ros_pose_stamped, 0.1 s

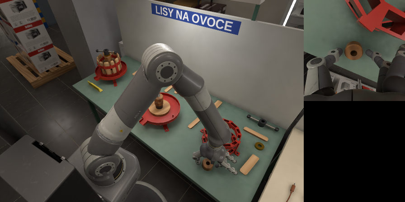R 382 -336 34, 0 0 -100, 30 -95 0, 69, tips 0 -48 176, 30 125 157, 0 45 178, -30 125 157. Base. Camera -100 -361 926, 59 41 -70, 51 -86 -7
pose: {position: {x: 0.3815, y: -0.3357, z: 0.0337}, orientation: {x: -0.988, y: -0.154, z: 0.000, w: 0.002}}
gripper: {position: 0.0695}
thumb: {thumb_x: 0.0000, thumb_y: -0.0476, thumb_z: 0.1756}
index: {index_x: 0.0303, index_y: 0.1247, index_z: 0.1570}
middle: {middle_x: 0.0000, middle_y: 0.0451, middle_z: 0.1779}
ring: {ring_x: -0.0303, ring_y: 0.1246, ring_z: 0.1571}
base: {forward: 0.0000, left: 0.0000, turn_left: 0.000}

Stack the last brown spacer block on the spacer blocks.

pose: {position: {x: 0.3816, y: -0.3359, z: 0.0318}, orientation: {x: -0.988, y: -0.154, z: -0.001, w: 0.001}}
gripper: {position: 0.0701}
thumb: {thumb_x: 0.0000, thumb_y: -0.0477, thumb_z: 0.1756}
index: {index_x: 0.0303, index_y: 0.1247, index_z: 0.1571}
middle: {middle_x: 0.0000, middle_y: 0.0454, middle_z: 0.1779}
ring: {ring_x: -0.0303, ring_y: 0.1239, ring_z: 0.1576}
